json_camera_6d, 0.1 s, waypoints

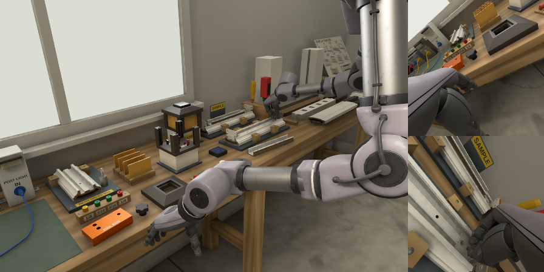R 352 -101 1442, 33 76 55, -66 -23 71, 1, tips 15 38 124, 21 55 125, 5 53 125, -12 41 61, -27 39 55. L -65 269 726, 4 93 37, 85 17 -50, 96, tips 15 12 123, 26 -105 124, 5 -106 125, -16 -106 122, -40 -102 103. Base. Camera 1264, -4 -93 -37
{"right": {"position": [0.352, -0.101, 1.442], "rotation": [-0.670, 0.606, -0.429, -0.663, -0.228, 0.713], "gripper": 0.001, "thumb": [0.015, 0.038, 0.124], "index": [0.021, 0.055, 0.125], "middle": [0.005, 0.053, 0.125], "ring": [-0.012, 0.041, 0.061], "little": [-0.027, 0.039, 0.055]}, "left": {"position": [-0.065, 0.269, 0.726], "rotation": [0.531, -0.336, 0.778, 0.847, 0.170, -0.504], "gripper": 0.096, "thumb": [0.015, 0.012, 0.123], "index": [0.026, -0.105, 0.124], "middle": [0.005, -0.106, 0.125], "ring": [-0.016, -0.106, 0.122], "little": [-0.040, -0.102, 0.103]}, "base": [0.000, 0.000, 0.000]}

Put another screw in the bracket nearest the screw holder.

{"right": {"position": [0.352, -0.097, 1.444], "rotation": [-0.673, 0.606, -0.424, -0.658, -0.229, 0.717], "gripper": 0.000, "thumb": [0.015, 0.042, 0.123], "index": [0.021, 0.052, 0.124], "middle": [0.005, 0.051, 0.124], "ring": [-0.011, 0.040, 0.061], "little": [-0.027, 0.039, 0.055]}, "left": {"position": [-0.064, 0.268, 0.726], "rotation": [0.531, -0.336, 0.778, 0.847, 0.170, -0.504], "gripper": 0.096, "thumb": [0.015, 0.012, 0.123], "index": [0.026, -0.105, 0.124], "middle": [0.005, -0.106, 0.125], "ring": [-0.016, -0.106, 0.122], "little": [-0.040, -0.102, 0.103]}, "base": [0.000, 0.000, 0.001]}
